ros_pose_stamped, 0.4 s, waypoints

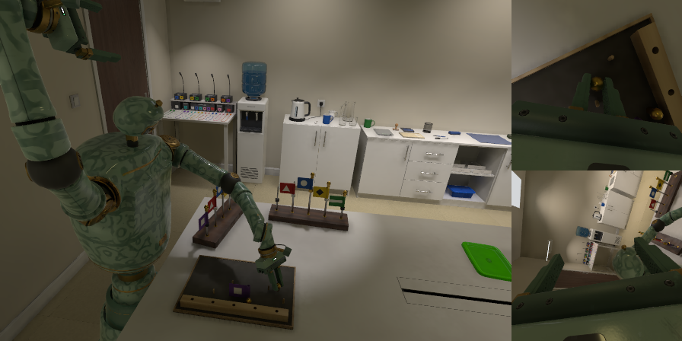R 208 -247 894, 25 95 -21, 46 -31 -84, 110. L 614 -22 49, 36 -24 -90, -57 -82 0, 20. Base. Camera 685 -914 901, -17 90 -40, 98 20 3
right_pose: {position: {x: 0.2080, y: -0.2474, z: 0.8940}, orientation: {x: -0.770, y: -0.112, z: -0.245, w: 0.579}}
right_gripper: {position: 0.1100}
left_pose: {position: {x: 0.6142, y: -0.0217, z: 0.0492}, orientation: {x: 0.931, y: -0.290, z: 0.211, w: 0.063}}
left_gripper: {position: 0.0196}
base: {forward: 0.0000, left: 0.0000, turn_left: 0.000}

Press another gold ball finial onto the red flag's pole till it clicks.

right_pose: {position: {x: 0.2075, y: -0.2462, z: 0.8942}, orientation: {x: -0.770, y: -0.112, z: -0.245, w: 0.578}}
left_pose: {position: {x: 0.6076, y: 0.1116, z: 0.1483}, orientation: {x: 0.956, y: -0.196, z: 0.214, w: 0.043}}
left_gripper: {position: 0.0005}
